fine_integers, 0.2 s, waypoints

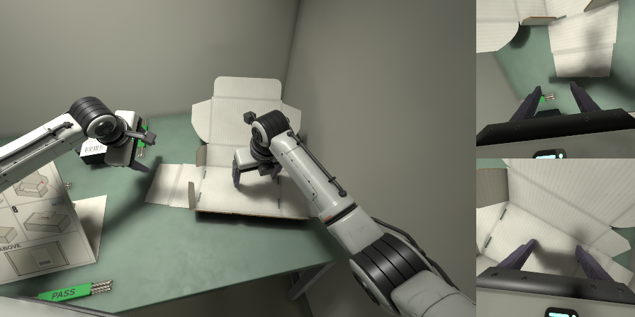R 545 33 17, 20 10 -98, 43 -90 0, 105. L 536 356 67, 41 6 -91, -90 -9 -42, 75. Base. Head 10 50. Camera 143 13 582, 64 11 -76, 17 -98 0
54515,3282,1694,-29980,-6795,-3360,10539,53624,35582,6713,-20648,18644,-3885,7481,0,0,0,1743,8715

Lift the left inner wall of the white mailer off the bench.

54190,3037,-154,-29997,-6858,-3147,10600,53641,36438,5488,-20559,18698,-3793,7481,-7,1,0,1732,8716
